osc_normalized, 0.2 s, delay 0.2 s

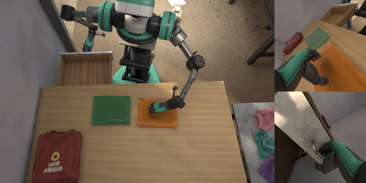R 76 -437 700, 47 -24 -85, 88 22 43, 33, tips 15 22 124, 21 71 125, 4 70 125, -13 72 122, -28 73 110. L 523 256 892, 0 -1 -100, -14 99 -1, 77, tips 15 -1 124, 21 -93 125, 4 -93 125, -13 -94 122, -28 -95 107. Base. Camera 975 211 2176, -39 -9 -92, -22 98 0

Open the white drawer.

[-0.056, 0.035, 0.068, 0.000, 0.000, 0.000, 0.23, 0.000, 0.000, 0.000, 0.000, 0.000, 0.000, 0.000, 0.000, 0.000, 0.000, 0.000, 0.000, 0.000, 0.000, 0.000, 0.030, -0.013, -0.001, -0.006, 0.013, 0.035, -0.61, 0.000, 0.000, 0.000, 0.000, 0.000, 0.000, 0.000, 0.000, 0.000, 0.000, 0.000, 0.000, 0.000, 0.000, 0.000, 0.001, -0.001, 0.001]
